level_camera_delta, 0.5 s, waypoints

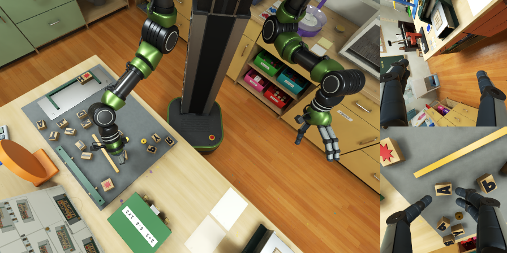R -215 799 222, 0 100 0, -35 0 94, 45, tips 0 -32 145, 12 30 147, -12 31 147. L 494 568 194, 15 62 -77, -11 78 61, 126, tips 0 75 145, 12 -74 147, -12 -74 147. Base. Camera 869, 10 91 41, 99 -10 0

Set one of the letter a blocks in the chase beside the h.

R498506500500499500501t500500500i500500500m500500500 L500500500500500500500i500500500m500500500 B500500500
